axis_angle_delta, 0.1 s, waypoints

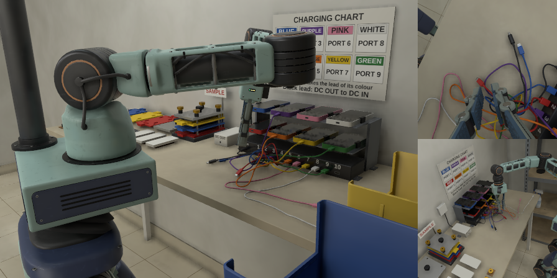R 473 157 113, -13 9 -99, 54 84 1, 18. Base. Camera -117 -689 417, 47 84 -28, 87 -50 -3

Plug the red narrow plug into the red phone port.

position: -1.4 -0.8 -4.6; rotation: -0.04 -0.11 0.99 35.4; gripper: 1.9
base: 0.0 0.0 0.0
